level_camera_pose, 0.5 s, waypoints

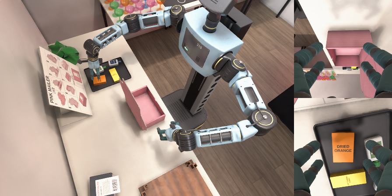R -322 960 729, -15 99 -4, -26 0 96, 72, tips 18 -44 131, 19 44 131, -19 44 131, -19 -44 131. L 123 916 330, -25 82 52, -90 0 -44, 63, tips 19 40 131, 19 -40 131, -19 -40 131, -19 41 132. Base. Camera 1886, 2 87 49, 100 -2 0
R419740432485599496474500596072t500500500i500500500m500500500r500500500 L531729333475582552410500456063t500500500i500500500m500500500r500500500 B500500500

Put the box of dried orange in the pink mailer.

R423760433485599496474500596072i500501500 L531729333475582552410500456064t500501500
